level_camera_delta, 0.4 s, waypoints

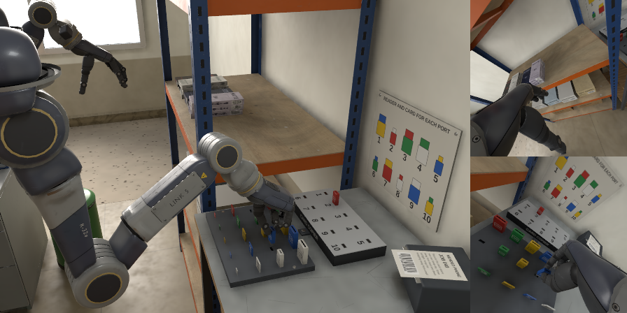R 73 529 714, 0 100 0, 97 0 26, 0, tips 15 36 124, 17 55 125, 7 44 68, -10 40 60, -21 39 55. L -377 324 1111, 0 100 0, -85 0 -52, 96, tips 15 12 123, 21 -106 124, 4 -106 125, -13 -107 122, -28 -104 102. Base. Camera 583, -1 44 90, 100 2 0

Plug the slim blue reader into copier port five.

R549450501500502499500t501510497i502489496m500500496r499501497l500501498 L500500500500500500500 B500500500
